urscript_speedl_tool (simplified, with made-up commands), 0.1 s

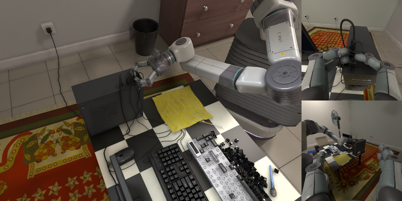R 203 349 1205, -28 7 -96, -96 -3 28, 126, tips 0 -75 146, 12 74 147, -12 74 147. L -41 563 531, -84 33 -44, -47 0 88, 10, tips 0 15 130, 12 -12 130, -12 -11 132. Camera 839, 4 80 60, 100 -5 0

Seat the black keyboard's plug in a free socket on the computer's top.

right: speedl(in_tool([0.000, 0.000, 0.000, 0.00, 0.00, 0.00]), a=5)
right: rq_move(0)
right: set_thumb([0.000, 0.000, 0.000])
right: set_index([0.000, 0.000, 0.000])
right: set_middle([0.000, 0.000, 0.000])
left: speedl(in_tool([-0.008, 0.001, 0.003, 0.00, 0.00, 0.00]), a=5)
left: rq_move(255)
left: set_thumb([0.000, 0.000, 0.000])
left: set_index([0.000, 0.000, 0.000])
left: set_middle([0.000, 0.000, 0.000])
